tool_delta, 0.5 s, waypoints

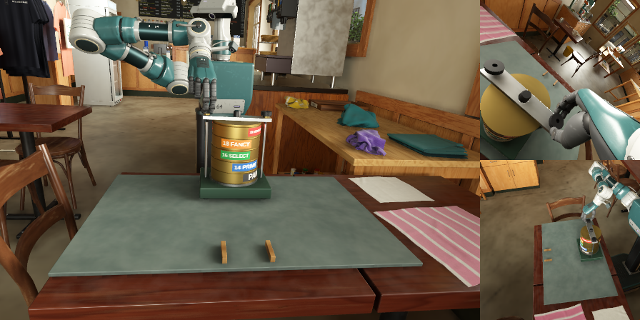R -87 148 875, -1 100 1, 24 2 -97, 24, tips 16 27 124, 24 66 125, 6 65 125, -10 43 56, -22 42 51. Base. Camera 412, 2 33 95, 100 -6 0

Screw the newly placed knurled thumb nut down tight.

R499501500500500555499t500499500i500501500m500501500r500500500l500500500 B500500499
